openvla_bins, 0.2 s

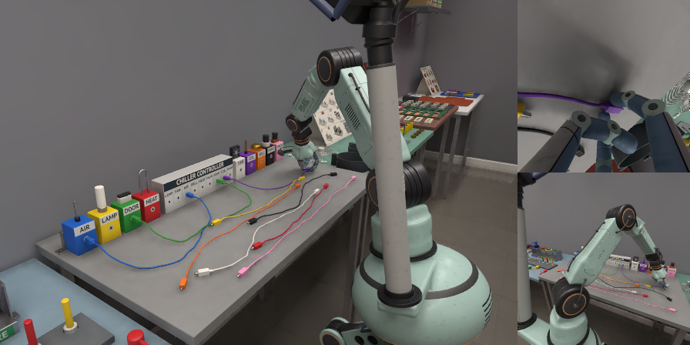R 197 -12 1567, 20 72 66, 44 -67 60, 28, tips 0 28 103, 16 9 146, -16 10 146. Base. Camera 1354, 1 -94 -34

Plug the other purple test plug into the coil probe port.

128 128 128 128 128 128 15 128 128 128 114 120 120 142 120 120 128 128 128
